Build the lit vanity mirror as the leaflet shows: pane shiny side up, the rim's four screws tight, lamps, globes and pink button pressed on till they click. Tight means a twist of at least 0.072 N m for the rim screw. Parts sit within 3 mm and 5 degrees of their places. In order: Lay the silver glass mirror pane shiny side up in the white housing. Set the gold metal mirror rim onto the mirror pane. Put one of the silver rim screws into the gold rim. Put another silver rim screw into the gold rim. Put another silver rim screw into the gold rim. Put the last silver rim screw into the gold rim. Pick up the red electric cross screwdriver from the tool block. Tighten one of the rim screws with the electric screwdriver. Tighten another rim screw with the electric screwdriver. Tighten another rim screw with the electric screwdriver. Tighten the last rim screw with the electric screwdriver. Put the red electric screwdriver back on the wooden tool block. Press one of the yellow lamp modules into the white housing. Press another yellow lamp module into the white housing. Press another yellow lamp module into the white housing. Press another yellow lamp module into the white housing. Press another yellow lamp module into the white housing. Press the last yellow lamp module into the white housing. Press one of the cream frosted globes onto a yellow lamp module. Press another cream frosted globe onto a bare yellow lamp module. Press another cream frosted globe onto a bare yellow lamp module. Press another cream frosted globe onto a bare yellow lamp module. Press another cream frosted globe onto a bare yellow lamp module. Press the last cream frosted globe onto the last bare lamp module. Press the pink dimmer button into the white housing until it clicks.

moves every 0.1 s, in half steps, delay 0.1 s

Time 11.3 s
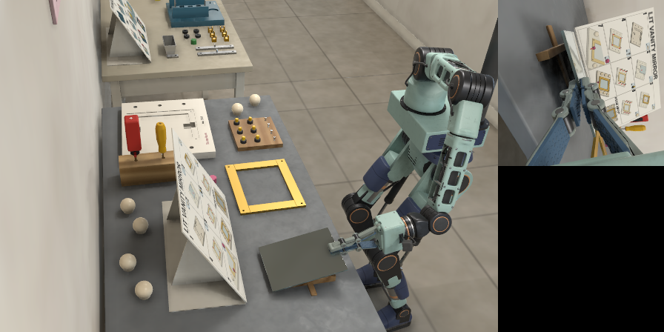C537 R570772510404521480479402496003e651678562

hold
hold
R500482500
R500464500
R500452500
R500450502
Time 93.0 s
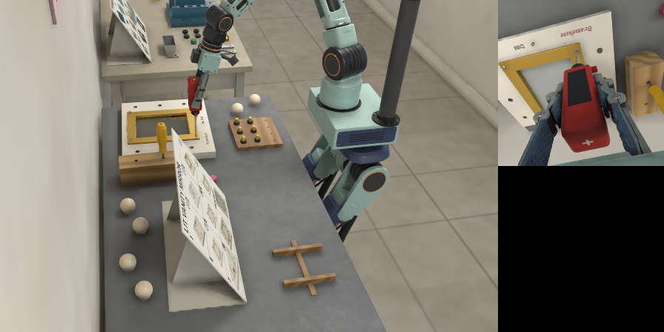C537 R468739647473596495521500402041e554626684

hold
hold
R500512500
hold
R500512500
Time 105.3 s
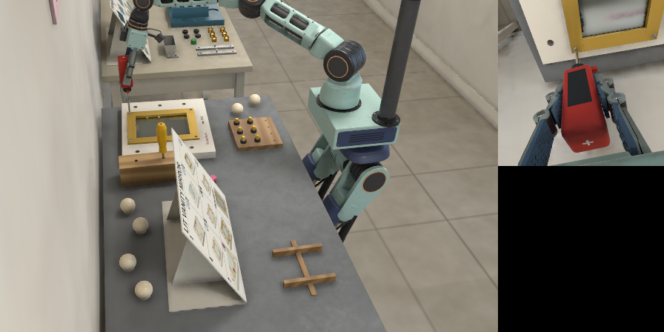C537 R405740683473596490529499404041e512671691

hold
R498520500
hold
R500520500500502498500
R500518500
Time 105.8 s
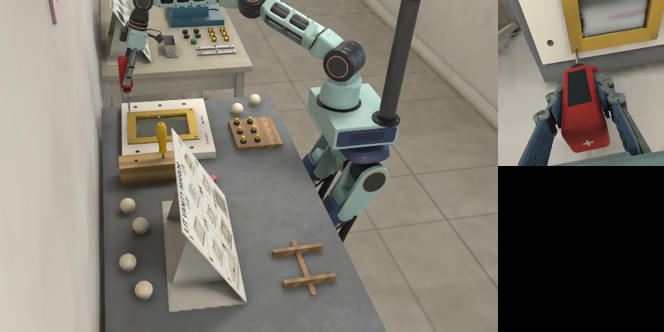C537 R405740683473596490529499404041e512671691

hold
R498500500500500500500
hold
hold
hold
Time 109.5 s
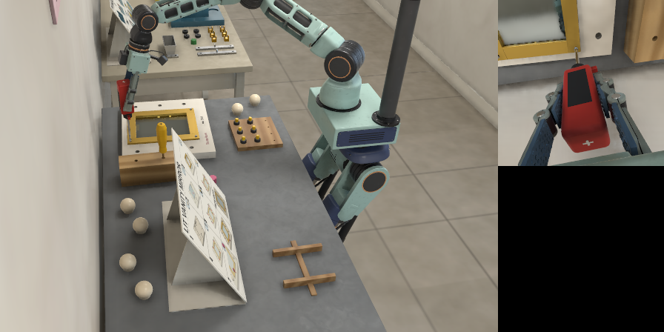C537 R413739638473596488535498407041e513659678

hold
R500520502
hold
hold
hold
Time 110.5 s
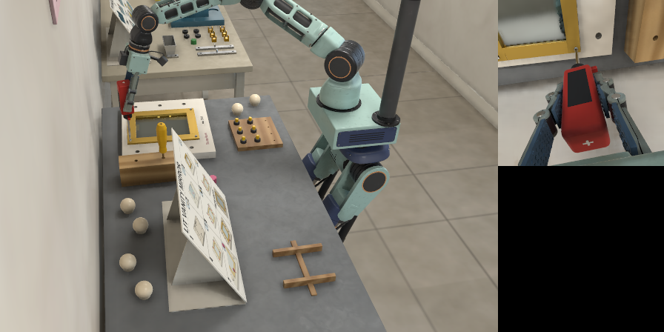C537 R413739638473596489534499406041e512659678

hold
hold
hold
R500520502
hold
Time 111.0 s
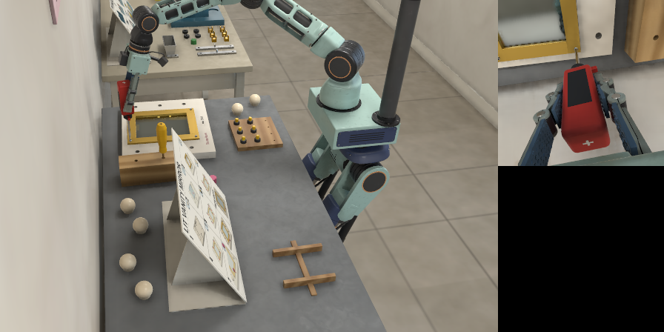C537 R413740638473596489534499406041e513659678

R498520502500502498500
hold
hold
R500520502
hold
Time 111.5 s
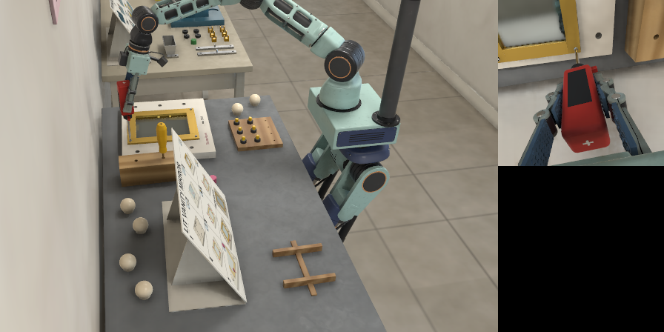C537 R413740638473596489533499406041e512659678

hold
hold
R500520502
R498500500500500500500
hold
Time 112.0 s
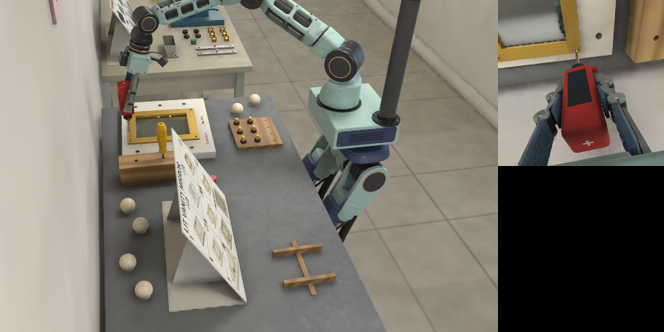C537 R413740638473596489535498406041e513659679

hold
hold
hold
R498500500500498500500
R498498500500488500500
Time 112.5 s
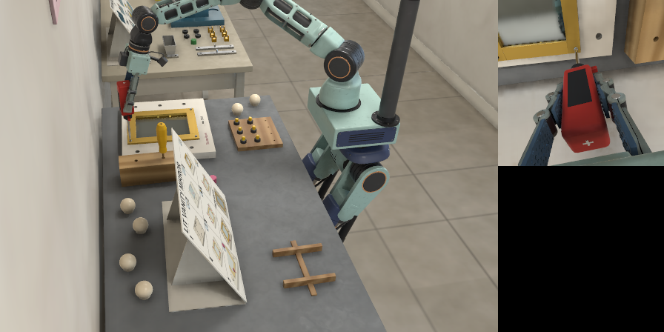C537 R413740638474596488535498406041e512659678

R500478500
R501456496
R508438475500506502500
R513442449500512500500
R519458422502514500500
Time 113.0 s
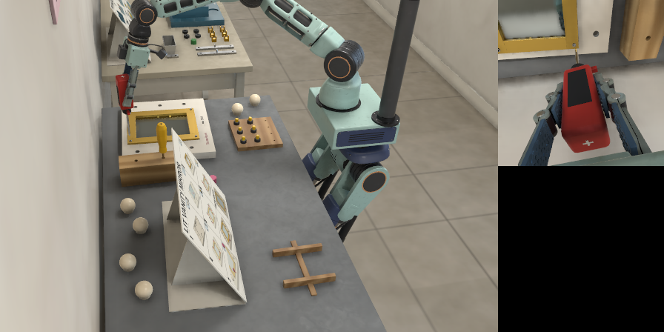C537 R414731635474596487537498407041e514654675

R524472404502514500500e501476452
R527478397502514500500
R525480401500512500500
R524482403498512500500
R523488410500512502500
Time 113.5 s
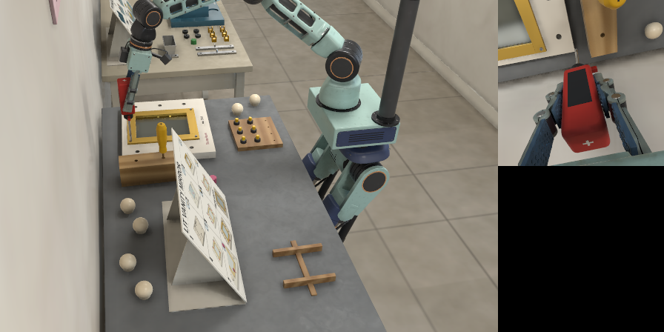C537 R421724609473596492525499403041e514649659

R517504442500508502500
R508520471
R501518492
hold
hold
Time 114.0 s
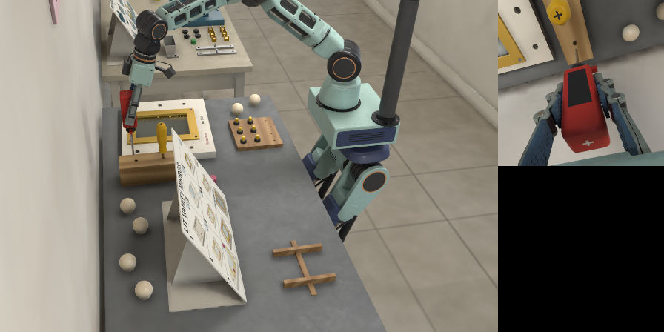C537 R423727598472596493520499402041e514649654

hold
hold
R506510503500498500500
R512524504502496500500
R510528503e498506512
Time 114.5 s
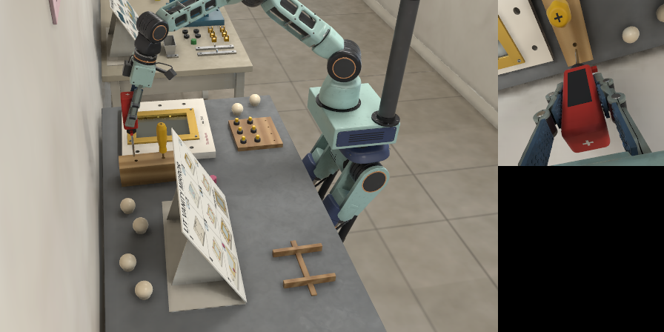C537 R425729598472596493521500402041e514648655

R504526503e495510509
R500532502
R500538500
R500546500
R502548500
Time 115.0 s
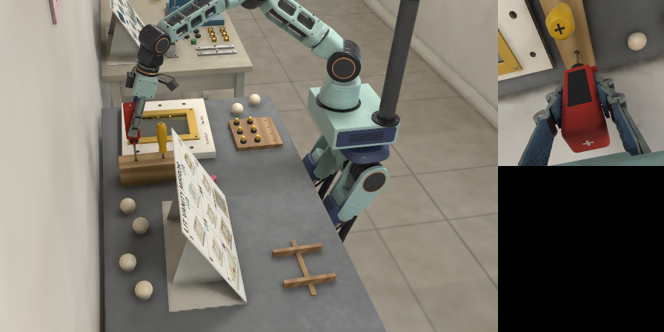C537 R425739598472596493522499402041e512652656

R500542502
R500530500
R502516502
hold
hold
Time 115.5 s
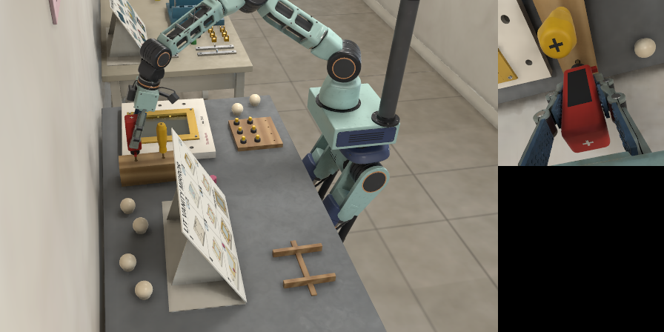C537 R425747598472596493522499402041e511654656

R500496500
R500498500500500500524
hold
hold
hold
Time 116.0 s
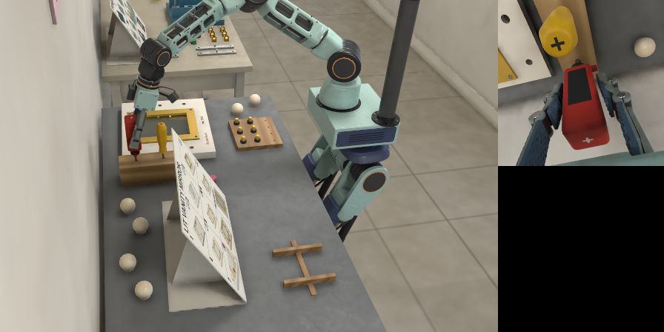C537 R425746599472596493522499402063e511654656

hold
R500502500
hold
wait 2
R500482500
R500464500
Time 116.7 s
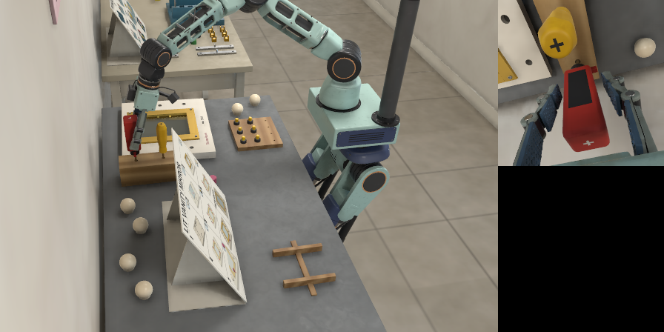C537 R425746598472596493522499402065e511653656

R500454500
R500452500
R500454500e508490503
R500456500e506492503
R500454500e508490499
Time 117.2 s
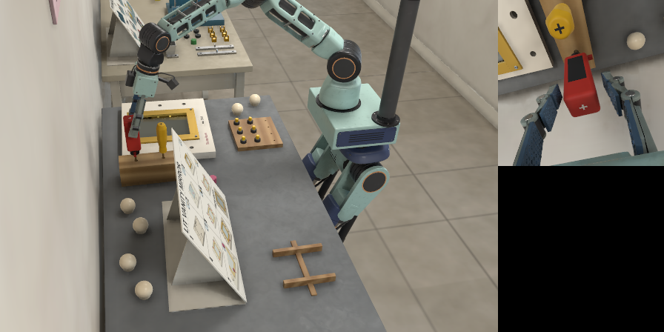C537 R425733599472596493522499402065e513650657

R502454498e508488497
R500454500
R502456502
R511456508500496500500
R523462522502494500471
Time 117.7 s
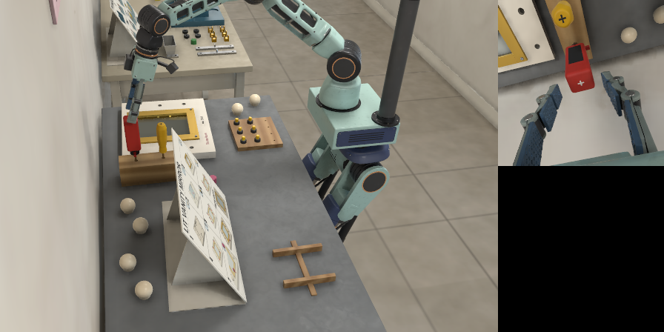C537 R426721599472596493523499403065e517646657

R546486545500492500500
R567512564500490498500
R578526576500490498500e564456572
R578528574500490498500e567462566
R578528576500490498500e571464557
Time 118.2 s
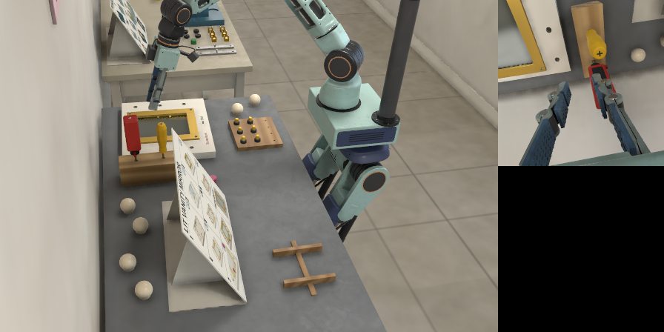C537 R443723616472596491531500405036e532634672

R580528576500490498500e572468549
R578528574500488498500e570474545
R580530576501488496500e571478541
R578528576503490496500e571482537
R580528576502490498500e573486537
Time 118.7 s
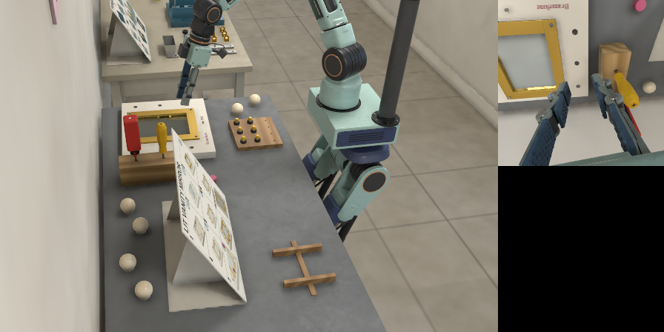C537 R464730637473596489541500409036e553626684

R578526574500490498500
R578528576501490496500
R578528576501490496500
R580528576500490498500
R579530578500490498500e576514547
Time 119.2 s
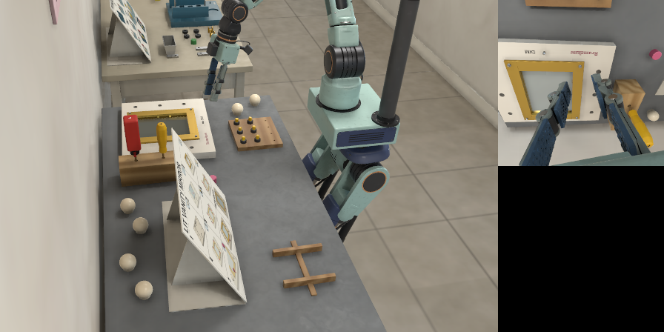C537 R485738657475596486549500413036e573625694

R576536576500490498500e570522549
R569552567500490498500e552524542
R560566557502490498500e529524535
R544582543e496520526
R528588528
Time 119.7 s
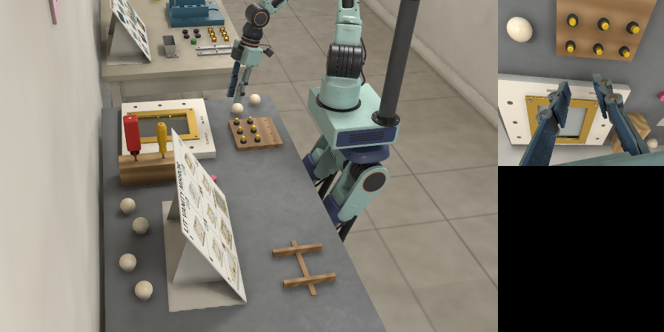C537 R502753674476596484556500417036e585631706

R514574512502500498500
R505548505
R502524502
hold
hold
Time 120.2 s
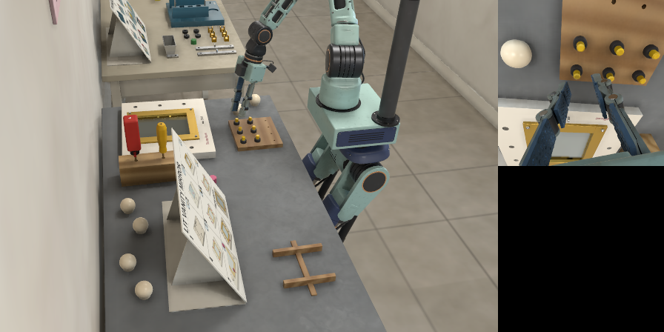C537 R504765676477596485557500418036e577633706

hold
hold
R496516499
R492530501
R492536501498498498500
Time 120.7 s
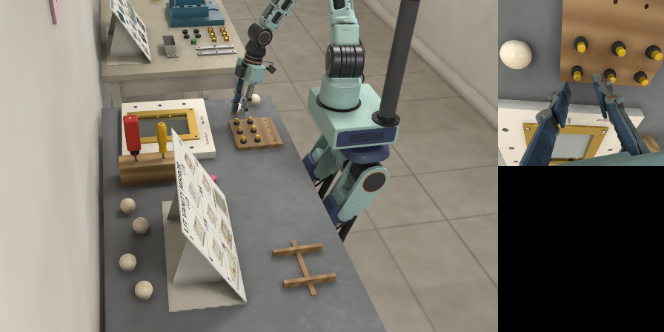C537 R503768676477596485557501418036e573634707

R496532501
R497528504500500500500
R500524502
R500514500
hold
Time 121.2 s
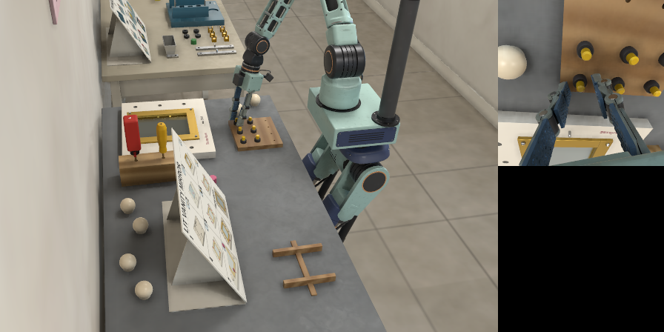C537 R503775676478596484557499418036e566637708

hold
R502498500500500500464
hold
R500500500
hold
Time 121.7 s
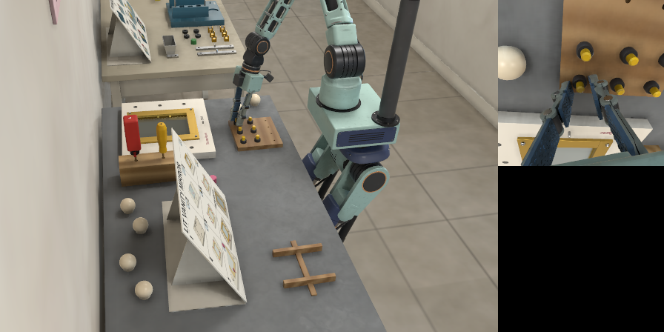C537 R503775676478596484557500418021e566636708

hold
hold
hold
hold
R500486500
R498468500
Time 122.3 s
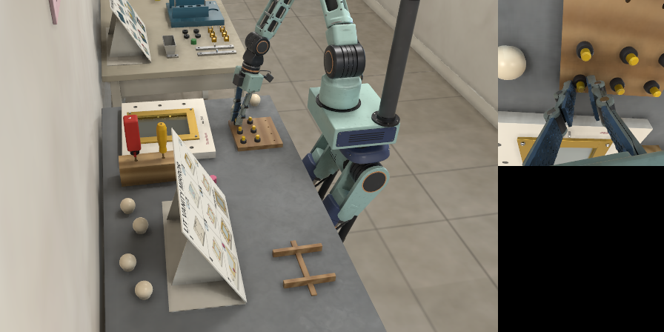C537 R503775676478596484557499418020e567636708

R488456502500504500500
R469456508500508500500e522498503
R437470515500510500500e490514513
R408486521500510500500
R394496523500512500500
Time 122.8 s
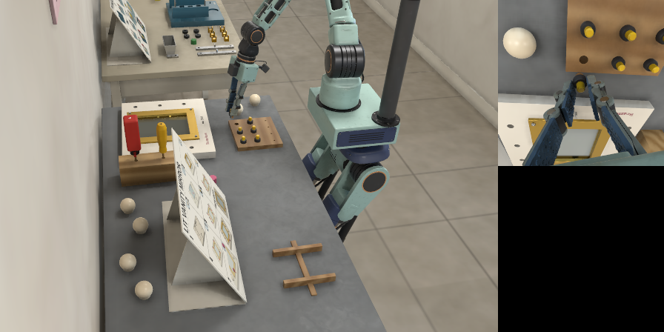C537 R493765679477596486552500415020e567638710

R396496523500512502500
R398494523502512502500
R397494525502512502500e440536507
R395494525502512502500e441540505
R395494527502512502500e437540499
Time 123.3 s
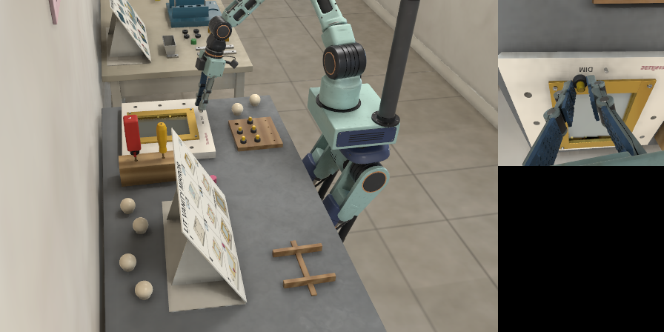C537 R464764684476596488543499410020e550648712

R395494525502512502500e436540493
R394492523502514502500e435544490
R393494525502514502500e434546484
R395494525502512502500
R396494523502512502500
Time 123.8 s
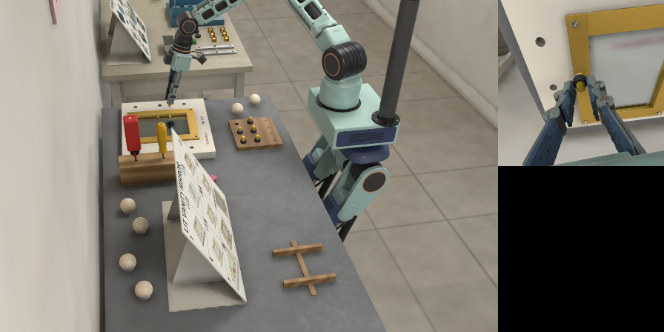C537 R436763691475596491532499405020e531662709

R395494525501512504500
R400496524501512504500
R412502521502512502500
R441516514
R469526508
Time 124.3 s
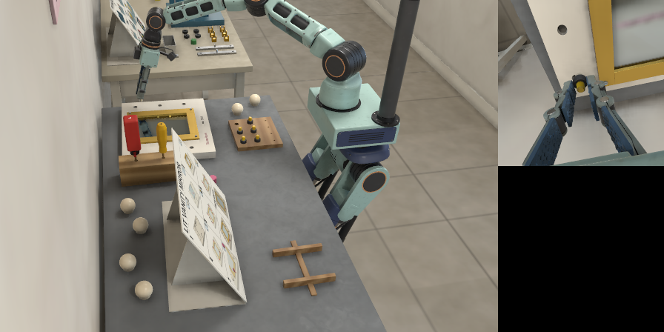C537 R410762696475596493522499402020e514678698

R489518504
hold
R500498500
hold
hold
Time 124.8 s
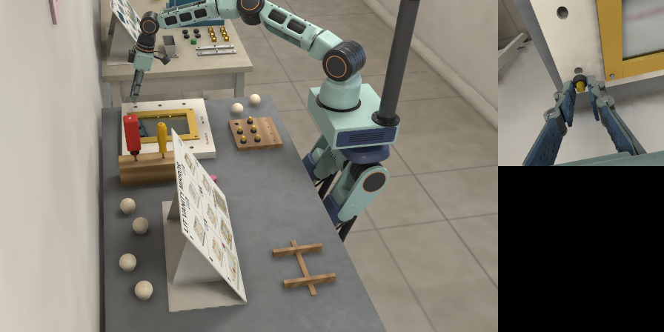C537 R408766697473596494522500402020e513680698

R500514500
R500528502500502500500
R498534502
R498528500e499520506
R500526500
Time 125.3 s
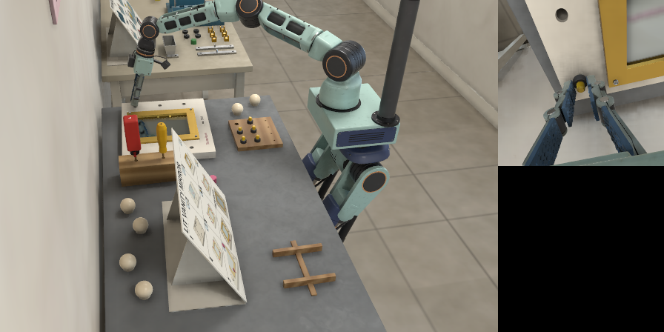C537 R408771697473596494521500402020e512683698

R500528500
R498528500
R498520500
R498510500
R498500500
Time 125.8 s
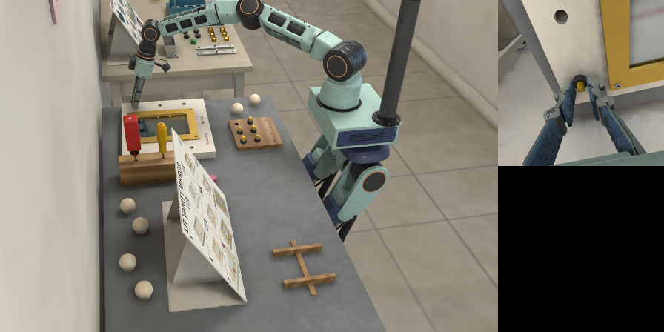C537 R408772697473596494521500402020e512684698

R498498500
hold
hold
R498500500500500500515
hold
R500502500
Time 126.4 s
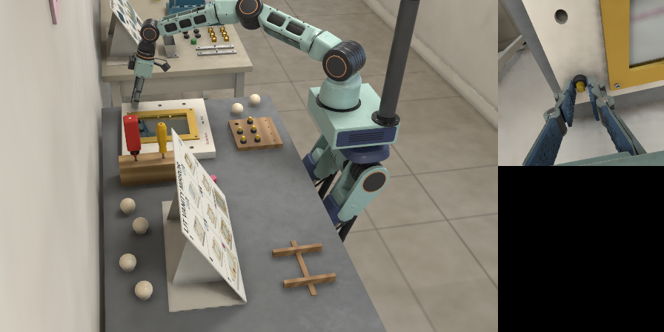C537 R408772697474596494521500402022e512684698

hold
hold
hold
hold
hold
R500482500
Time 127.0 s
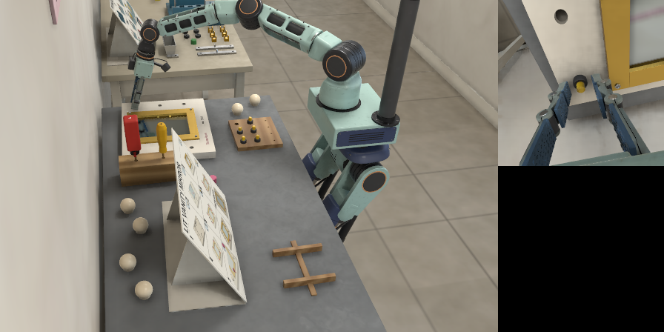C537 R408773697474596494521500402035e512684698

R500464500
R502452500
R509452495500500498500
R541464484501500494500
R575482471501500492500
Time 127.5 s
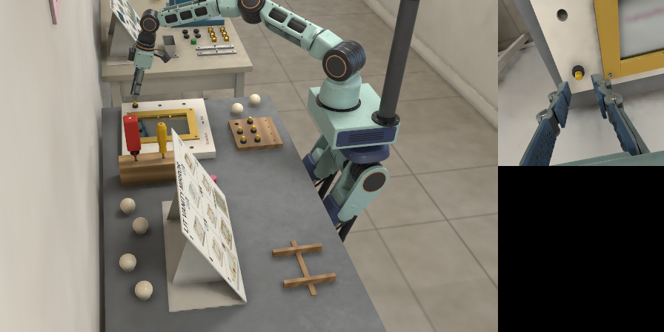C537 R411762695475597495521500402035e515675699

R594494465501500492500e556428528
R598500464501500492500e555436522
R601500462501498490500
R599500462499498490500
R599500462499500490500
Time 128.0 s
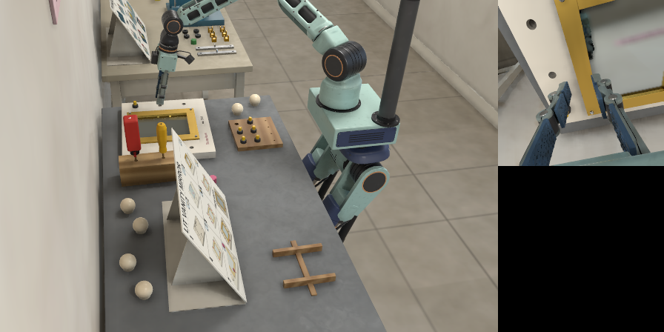C537 R438761686482598497521501402035e530656703

R601500462499500490500e545446496
R599500462501500490500e543452494
R599500462501500490500
R601500460499500490500
R601500460499500490500
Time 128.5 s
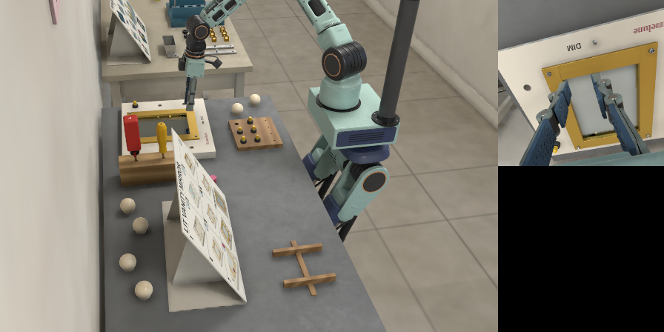C537 R465761676489599498521501402035e542642700

R599500462499500490500
R597500462501500490500e537462479
R597500462501500490500e537466479
R599500462499500490500
R592502465499500492500
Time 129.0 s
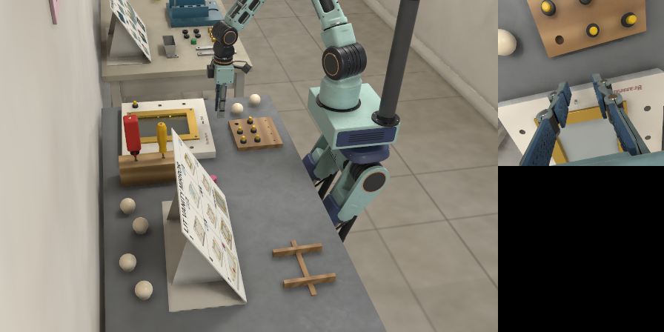C537 R492761666496600500521500402035e553630693

R584508468501500492500
R554520478
R524528489
R508520497
hold
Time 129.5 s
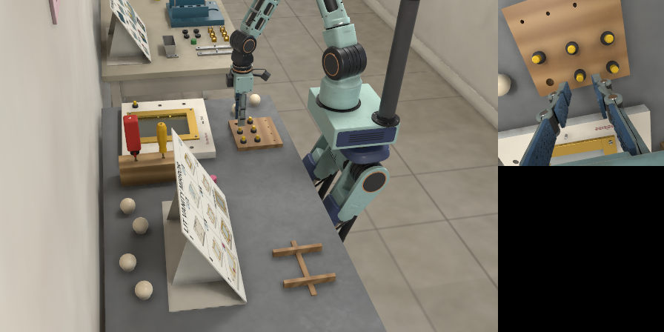C537 R505766661500600500521500402035e555627688

hold
hold
hold
hold
R500516500
R500532502
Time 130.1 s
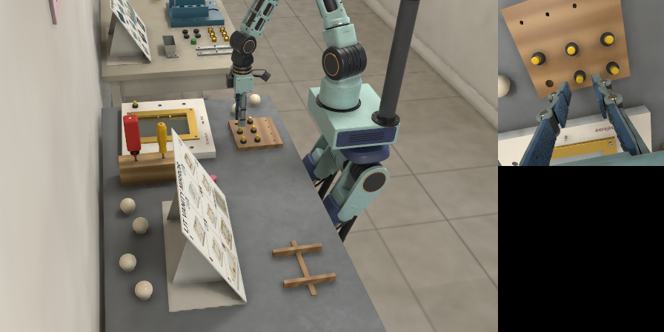C537 R506767661500600500521500402035e554628688

R500536502e469522516
R502532502e472520512
R502528500e475516504
R500524498e480512499
R500512500e488506498
